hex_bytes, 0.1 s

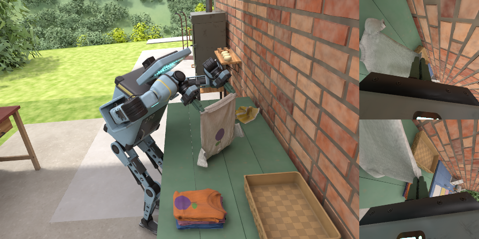R 60 570 1221, 53 66 -53, 47 -75 -47, 3. L 255 567 1429, 54 67 -52, 47 -75 -47, 3. Base. Camera 1717, -4 45 89, 100 9 0

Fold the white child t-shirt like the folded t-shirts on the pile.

7F18BC7A57867F17EAFFF7FF8B47A577D7F57F0FFF800800800
